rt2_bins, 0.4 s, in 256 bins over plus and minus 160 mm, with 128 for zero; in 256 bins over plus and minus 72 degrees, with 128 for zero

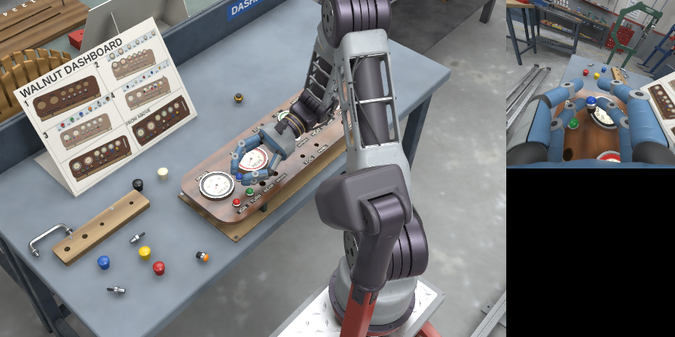R 660 -22 145, 8 95 -29, 95 2 33, 19, tips 19 -18 146, 18 18 146, -18 17 150, -18 -16 149. Base. Camera 0 626 1184, 46 -48 -74, -72 -69 0

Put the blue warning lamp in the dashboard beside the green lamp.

0 120 95 114 152 151 84 216 128 128 128 128 128 128 128 128 128 128 128 128 128 128 128
